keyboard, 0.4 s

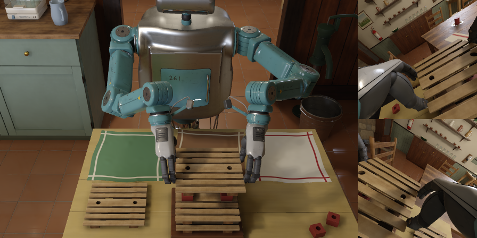R -12 769 735, 21 98 -1, -8 1 -100, 65, tips 10 8 124, 18 88 125, 4 88 125. L 187 767 735, -20 98 -1, -9 -1 100, 64, tips 9 -8 124, 18 -89 125, 4 -86 125. Base. Camera 1779, 0 62 78, 100 0 0

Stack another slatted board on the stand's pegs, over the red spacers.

R> f10 z2 L> f10 z2
